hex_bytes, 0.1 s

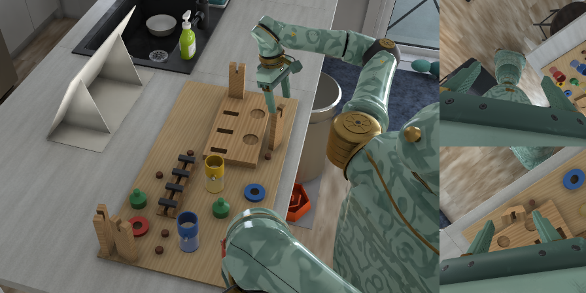R 171 888 1050, 21 97 -15, -58 0 -82, 70. L 47 686 306, 0 100 0, -40 0 92, 110. Base. Camera 1983, 0 71 70, 100 0 0

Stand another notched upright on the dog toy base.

7E68018667F981380F5E3800800800800800800000800800800
